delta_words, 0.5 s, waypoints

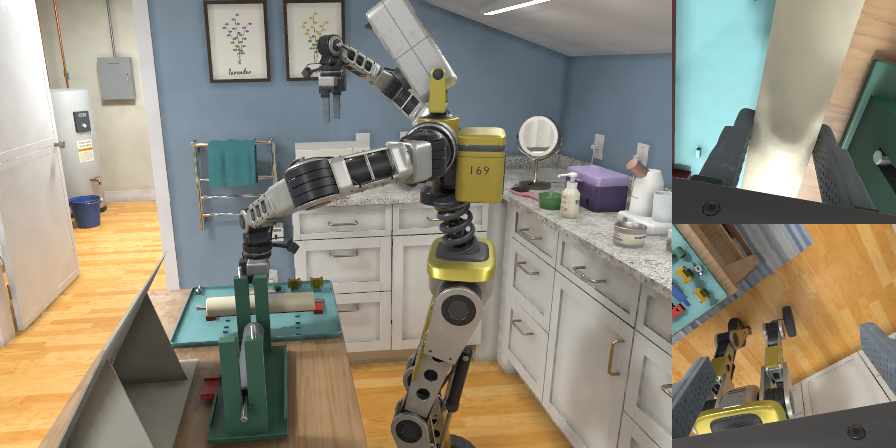R -16 153 1685, 0 100 0, 25 0 97, 110. L -193 546 1193, 0 100 0, 9 0 -100, 44. Base. Camera 635, -1 28 96, 100 2 0

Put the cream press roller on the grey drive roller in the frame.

R down 1 L right 1 up 158 near 19 cw 7 close 10 B500500500
